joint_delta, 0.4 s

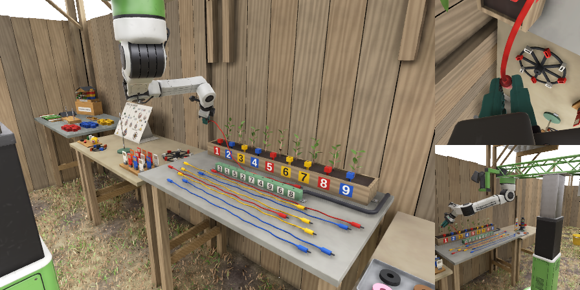R joints -72 70 87 87 -32 -74 47, 887 341 223, 44 51 -74, -76 -23 -61, 12. Torso joints 571. Base. Camera -93 -712 538, 68 67 -30, 70 -72 -2

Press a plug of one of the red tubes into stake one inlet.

R456399400520462530311488 T501 B500500500
